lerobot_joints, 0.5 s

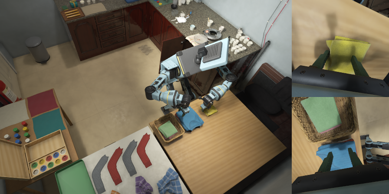R joints 141 66 -87 108 102 -105 -45, 475 -357 936, 0 0 -100, -100 0 0, 48. L joints 128 -4 -98 79 93 -98 84, 484 -40 788, -1 27 -96, -3 96 27, 70. Torso joints 278. Base. Camera 1039 -1031 2361, -49 27 -83, 45 89 3
{"right_j1.pos": 140.9, "right_j2.pos": 65.6, "right_j3.pos": -86.6, "right_j4.pos": 108.2, "right_j5.pos": 102.3, "right_j6.pos": -104.8, "right_j7.pos": -45.3, "right_grip.pos": 44, "left_j1.pos": 128.0, "left_j2.pos": -3.6, "left_j3.pos": -98.1, "left_j4.pos": 79.4, "left_j5.pos": 92.8, "left_j6.pos": -98.1, "left_j7.pos": 84.0, "left_grip.pos": 63, "t1.pos": 278.0, "forward.pos": 0.0, "left.pos": 0.0, "turn_left.pos": 0.0}

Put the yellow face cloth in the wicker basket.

{"right_j1.pos": 140.9, "right_j2.pos": 65.6, "right_j3.pos": -86.6, "right_j4.pos": 108.2, "right_j5.pos": 102.3, "right_j6.pos": -104.8, "right_j7.pos": -45.4, "right_grip.pos": 44, "left_j1.pos": 128.1, "left_j2.pos": -4.3, "left_j3.pos": -97.0, "left_j4.pos": 78.2, "left_j5.pos": 93.0, "left_j6.pos": -97.8, "left_j7.pos": 83.6, "left_grip.pos": 63, "t1.pos": 278.0, "forward.pos": 0.0, "left.pos": 0.0, "turn_left.pos": 0.0}
